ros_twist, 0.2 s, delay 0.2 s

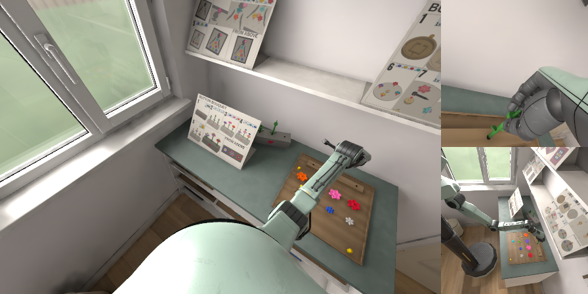R 556 -621 952, 8 -19 -98, 38 -90 21, 13, tips 21 39 149, 27 72 150, 5 71 150, -13 48 80. Base. Camera 107 -1 1618, 64 0 -77, 0 -100 0

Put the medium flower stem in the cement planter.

twist: {linear: {x: 0.139, y: 0.119, z: 0.027}, angular: {x: 0.05, y: 0.04, z: 0.18}}
gripper: {position: 0.000}
thumb: {thumb_x: 0.000, thumb_y: 0.000, thumb_z: 0.000}
index: {index_x: 0.000, index_y: 0.000, index_z: 0.000}
middle: {middle_x: 0.000, middle_y: 0.000, middle_z: 0.000}
ring: {ring_x: 0.000, ring_y: 0.000, ring_z: 0.000}
cmd_vel: {linear: {x: 0.000, y: 0.000}, angular: {z: 0.00}}
